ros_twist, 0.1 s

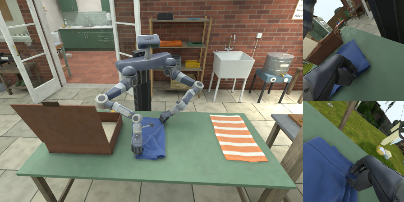R 525 -365 821, 2 -1 -100, 85 -52 2, 17, tips 15 29 124, 21 61 125, 4 62 125, -13 58 121, -28 60 109. L 333 -24 821, -9 -11 -99, 63 76 -14, 0, tips 15 -46 122, 22 -57 125, 4 -56 124, -13 -53 122, -27 -55 109. Base. Camera 1283 -702 1744, -74 43 -52, 51 86 -2

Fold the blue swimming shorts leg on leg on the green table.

right_twist: {linear: {x: 0.002, y: -0.005, z: 0.045}, angular: {x: 0.00, y: 0.00, z: 0.00}}
right_gripper: {position: 0.024}
right_thumb: {thumb_x: 0.000, thumb_y: 0.000, thumb_z: 0.000}
right_index: {index_x: 0.000, index_y: 0.010, index_z: -0.009}
right_middle: {middle_x: 0.000, middle_y: 0.000, middle_z: 0.000}
right_ring: {ring_x: 0.000, ring_y: 0.038, ring_z: -0.001}
right_little: {little_x: 0.010, little_y: 0.019, little_z: 0.000}
left_twist: {linear: {x: 0.000, y: 0.000, z: 0.000}, angular: {x: 0.00, y: 0.00, z: 0.00}}
left_gripper: {position: 0.010}
left_thumb: {thumb_x: 0.003, thumb_y: 0.043, thumb_z: 0.000}
left_index: {index_x: 0.001, index_y: -0.022, index_z: 0.001}
left_middle: {middle_x: 0.003, middle_y: -0.025, middle_z: 0.002}
left_ring: {ring_x: 0.000, ring_y: -0.020, ring_z: 0.010}
left_little: {little_x: 0.000, little_y: -0.022, little_z: 0.000}
cmd_vel: {linear: {x: 0.000, y: 0.000}, angular: {z: 0.00}}
